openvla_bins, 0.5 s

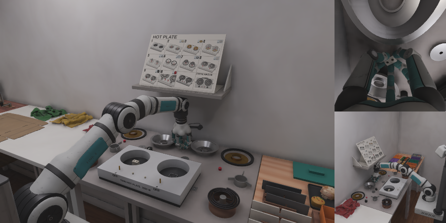R 85 186 1236, 8 89 45, -90 26 -36, 15, tips 0 -15 145, 20 -5 146, 8 14 145, -8 14 146, -20 -5 146. Base. Camera 609, -1 -94 -33

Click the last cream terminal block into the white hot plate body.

119 122 93 148 179 148 0 128 128 128 128 127 128 129 128 129 127 128 129 128 128 128 128 128 128
